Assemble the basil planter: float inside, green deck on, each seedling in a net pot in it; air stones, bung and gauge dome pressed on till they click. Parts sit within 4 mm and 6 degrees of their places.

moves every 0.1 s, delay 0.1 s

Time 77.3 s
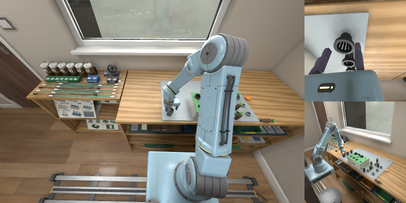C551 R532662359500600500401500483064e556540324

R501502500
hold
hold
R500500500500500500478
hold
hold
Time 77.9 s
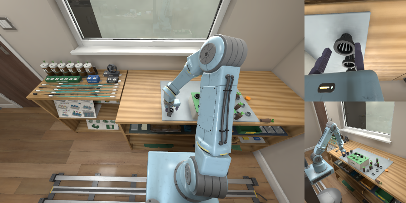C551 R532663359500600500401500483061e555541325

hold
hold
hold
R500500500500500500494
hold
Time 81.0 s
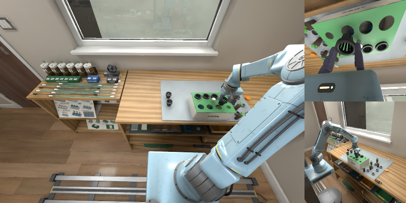C551 R613632358500600500400500500045e593532296

R500507500
R500503500
R500501500
hold
hold
hold
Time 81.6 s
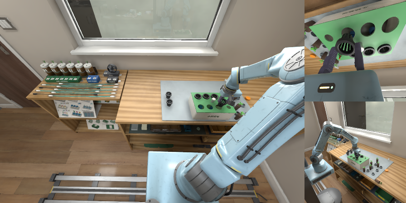C551 R613635358500600500400500500045e594533297

R500505499
R499511498
R499519499
R500524499
R500522500
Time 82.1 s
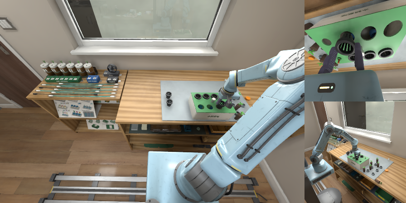C551 R613641358500600500400500500045e596535299

R499517500
R500510500
R501506500
R500503500
hold
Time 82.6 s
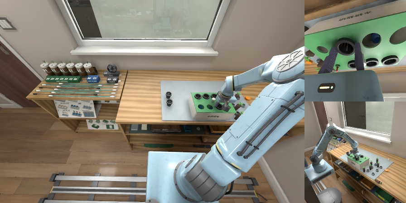C551 R613648358500600500400500500045e598538303

hold
hold
R500500500500500500512
R499500500
R498500500
R498499500
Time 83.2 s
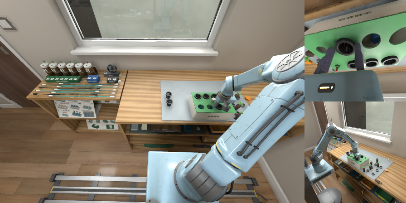C551 R613648358500600500400500500058e598538303

R499495500
R499489500
R497480501
R491473502
R477475506
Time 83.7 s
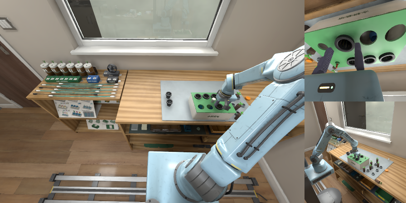C551 R612643358500600500400500500058e596536301

R462484510500500500506e482491499
R454496512
R453504511
R452508511
R451509512
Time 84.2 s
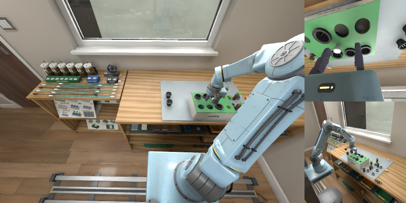C551 R592636363501600500400501501064e586532302

R452509512
R452509512
R452508512
R451508512
R451509512
